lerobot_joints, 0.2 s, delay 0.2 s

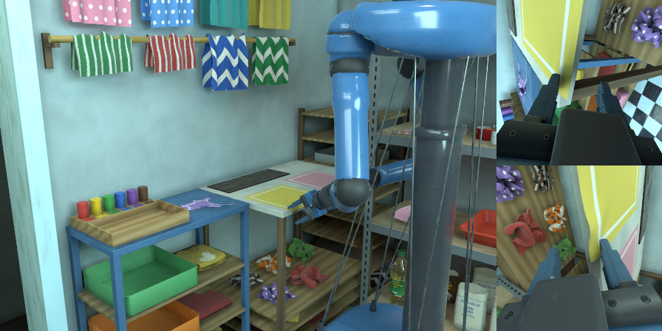R joints -53 -33 112 -55 -53 -13, 347 -105 715, 82 0 -57, 57 0 82, 55. L joints -51 -34 113 -55 -52 -13, 347 112 716, 83 0 -56, -56 0 -83, 53. Torso joints 598. Base. Camera -672 1447 1323, 67 -71 -24, -73 -68 -1
{"right_j1.pos": -52.5, "right_j2.pos": -33.1, "right_j3.pos": 112.2, "right_j4.pos": -54.7, "right_j5.pos": -52.9, "right_j6.pos": -13.3, "right_grip.pos": 59, "left_j1.pos": -51.3, "left_j2.pos": -33.8, "left_j3.pos": 112.5, "left_j4.pos": -54.9, "left_j5.pos": -52.1, "left_j6.pos": -13.4, "left_grip.pos": 56, "t1.pos": 598.4, "forward.pos": 0.0, "left.pos": 0.0, "turn_left.pos": 0.0}

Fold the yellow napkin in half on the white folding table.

{"right_j1.pos": -50.4, "right_j2.pos": -32.8, "right_j3.pos": 113.9, "right_j4.pos": -52.5, "right_j5.pos": -52.7, "right_j6.pos": -17.2, "right_grip.pos": 31, "left_j1.pos": -49.4, "left_j2.pos": -33.6, "left_j3.pos": 114.2, "left_j4.pos": -53.0, "left_j5.pos": -51.8, "left_j6.pos": -17.0, "left_grip.pos": 31, "t1.pos": 597.8, "forward.pos": 0.1, "left.pos": 0.1, "turn_left.pos": 0.0}
